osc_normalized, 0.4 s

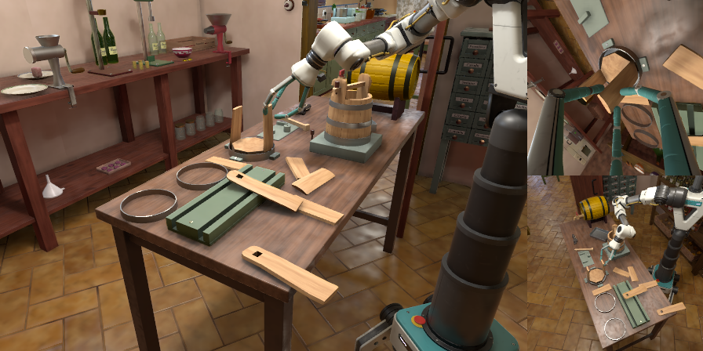R 429 -508 159, 50 -36 -79, 23 93 -28, 40, tips 0 -30 199, 15 9 197, -25 19 200. Base. Camera 767 610 517, -24 -86 -45, -96 27 0

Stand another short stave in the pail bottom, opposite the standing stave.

[-0.007, 0.000, -0.065, 0.000, 0.000, 0.000, 0.71, 0.000, 0.000, 0.000, 0.000, 0.000, 0.000, 0.000, 0.000, 0.000, 0.000, 0.000, 0.000]
